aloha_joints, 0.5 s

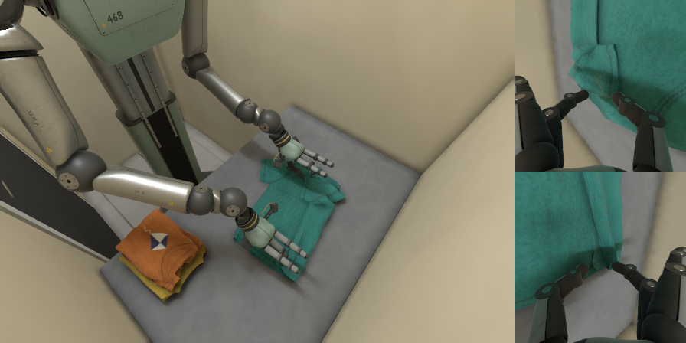R joints 23 16 -45 75 -9 -50 50, 644 -84 46, 58 10 -81, 80 9 59, 34, tips 0 -27 145, 23 100 131, 0 25 146, -23 100 132. L joints -12 -8 -4 98 17 -40 -11, 547 202 57, 69 9 -71, -71 -9 -70, 35, tips 0 27 145, 23 -102 130, 0 -25 146, -23 -103 129. Torso joints 907. Base. Camera 757 -273 785, -39 41 -82, 74 67 -2
[-0.208, -0.148, -0.075, 1.710, 0.305, -0.697, -0.191, 0.27, 0.000, 0.027, 0.145, 0.023, -0.102, 0.130, 0.000, -0.025, 0.146, -0.023, -0.103, 0.129, 0.400, 0.284, -0.788, 1.312, -0.161, -0.870, 0.864, 0.27, 0.000, -0.027, 0.145, 0.023, 0.100, 0.131, 0.000, 0.025, 0.146, -0.023, 0.100, 0.132, 0.907, 0.000, 0.000, 0.000]

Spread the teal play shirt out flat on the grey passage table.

[-0.251, -0.133, -0.111, 1.814, 0.350, -0.806, -0.135, 0.27, 0.000, 0.027, 0.145, 0.023, -0.103, 0.129, 0.000, -0.026, 0.146, -0.023, -0.103, 0.129, 0.329, 0.317, -0.727, 1.458, -0.225, -0.973, 0.943, 0.27, 0.000, -0.026, 0.145, 0.023, 0.104, 0.128, 0.000, 0.025, 0.147, -0.023, 0.103, 0.129, 0.907, 0.000, 0.000, 0.000]
